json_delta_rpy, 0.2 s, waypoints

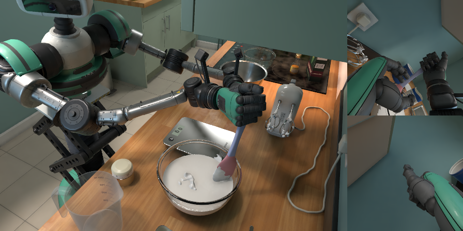R 808 -36 322, 91 38 16, 35 -92 21, 0, tips 54 100 78, 23 46 56, 5 45 53, -12 42 46, -29 41 44. L 686 41 218, -8 -99 12, -100 8 0, 34, tips 15 -22 124, 23 -71 125, 6 -71 125, -10 -40 66, -21 -39 59. Base. Camera 887 -544 632, -45 66 -61, 83 56 0

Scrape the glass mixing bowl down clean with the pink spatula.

{"right": {"position": {"x": -11.3, "y": 16.5, "z": 0.0}, "rotation": {"roll": 0.8, "pitch": -0.4, "yaw": 0.0}, "thumb": {"thumb_x": 0.4, "thumb_y": 0.1, "thumb_z": -0.2}, "index": {"index_x": 0.6, "index_y": 2.5, "index_z": -0.3}, "middle": {"middle_x": 0.1, "middle_y": 2.9, "middle_z": -0.1}, "ring": {"ring_x": -0.2, "ring_y": 2.4, "ring_z": -1.0}, "little": {"little_x": -0.7, "little_y": 1.1, "little_z": 0.0}}, "left": {"position": {"x": -0.8, "y": -0.5, "z": -0.6}, "rotation": {"roll": 0.2, "pitch": 0.2, "yaw": -0.1}, "grip": 0.36, "thumb": {"thumb_x": -0.2, "thumb_y": 0.5, "thumb_z": 0.1}, "index": {"index_x": 0.0, "index_y": 0.7, "index_z": 0.0}, "middle": {"middle_x": 0.0, "middle_y": 0.3, "middle_z": -0.3}, "ring": {"ring_x": 0.0, "ring_y": 0.1, "ring_z": -0.1}, "little": {"little_x": 0.2, "little_y": 0.0, "little_z": 0.0}}, "base": {"forward": -0.1, "left": 0.0, "turn_left": -0.1}}
